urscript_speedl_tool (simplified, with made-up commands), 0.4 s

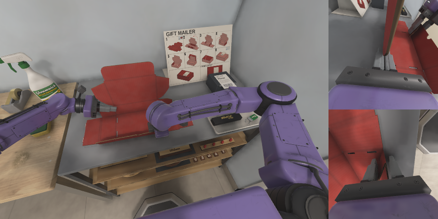R -23 525 299, -7 96 29, 21 30 -93, 34. L -245 492 409, 91 37 21, 21 5 -98, 6. Base. Head -12 51. Camera 553, 0 78 63, 100 0 0

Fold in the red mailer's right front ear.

right: speedl(in_tool([0.014, -0.022, -0.132, -0.24, -0.01, 0.01]), a=5)
right: rq_move(87)
left: speedl(in_tool([0.000, 0.000, 0.000, 0.00, 0.00, 0.00]), a=5)
left: rq_move(242)
set_base([0.000, 0.000, 0.000])
set_head([0.00, 0.00])
